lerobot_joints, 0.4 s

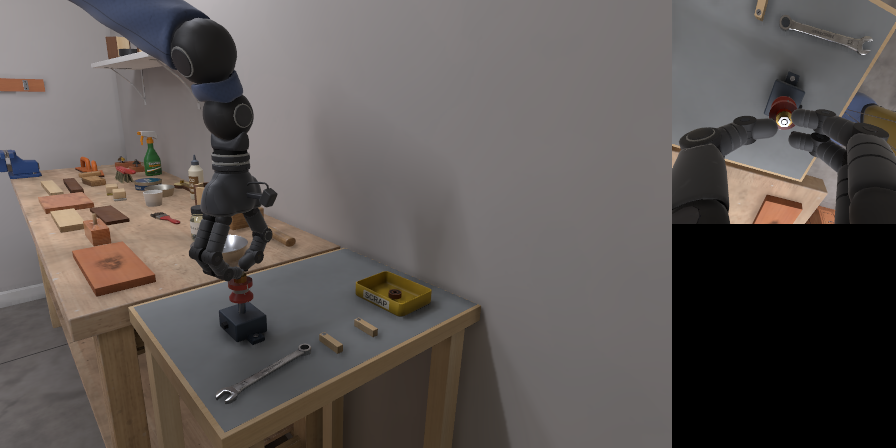R joints 128 -13 115 126 56 22 -5, 539 -531 110, -1 0 -100, -96 28 1, 14, tips 0 -19 159, 15 18 160, -15 17 159. Torso joints 613. Base. Camera -61 -886 405, 92 27 -29, 29 -96 1
{"j1.pos": 128.4, "j2.pos": -12.9, "j3.pos": 114.8, "j4.pos": 125.6, "j5.pos": 55.8, "j6.pos": 22.2, "j7.pos": -4.7, "grip.pos": 9, "thumb_x.pos": 0.0, "thumb_y.pos": -19.1, "thumb_z.pos": 158.6, "index_x.pos": 15.2, "index_y.pos": 17.7, "index_z.pos": 159.8, "middle_x.pos": -15.2, "middle_y.pos": 16.8, "middle_z.pos": 159.5, "t1.pos": 612.9, "forward.pos": 0.0, "left.pos": 0.0, "turn_left.pos": 0.0}

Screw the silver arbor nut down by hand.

{"j1.pos": 126.3, "j2.pos": -13.9, "j3.pos": 111.8, "j4.pos": 126.3, "j5.pos": 59.2, "j6.pos": 21.1, "j7.pos": -49.9, "grip.pos": 9, "thumb_x.pos": 0.0, "thumb_y.pos": -18.7, "thumb_z.pos": 158.2, "index_x.pos": 15.2, "index_y.pos": 17.9, "index_z.pos": 159.5, "middle_x.pos": -15.2, "middle_y.pos": 17.0, "middle_z.pos": 159.6, "t1.pos": 612.9, "forward.pos": 0.0, "left.pos": 0.0, "turn_left.pos": 0.0}
